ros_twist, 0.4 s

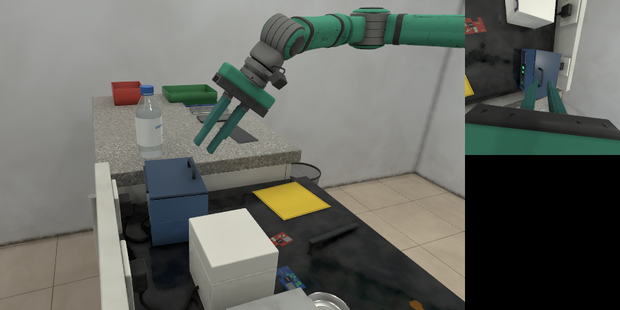R 295 742 190, 6 58 -81, 10 81 58, 24. Camera -357 949 462, 85 -35 -40, -37 -93 4

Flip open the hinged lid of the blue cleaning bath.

twist: {linear: {x: 0.003, y: 0.005, z: -0.010}, angular: {x: 0.01, y: -0.02, z: 0.03}}
gripper: {position: 0.024}
